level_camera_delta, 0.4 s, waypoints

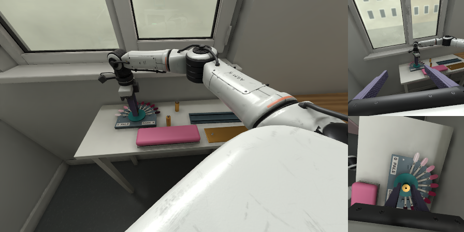R -202 413 451, 0 100 0, -13 0 99, 35. L -347 98 -34, 5 32 94, 100 -2 -4, 128. Base. Head -40 45. Camera 465, 0 71 71, 100 0 0

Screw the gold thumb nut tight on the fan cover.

R500500500500403500500 L500500500 B500500500 E501500
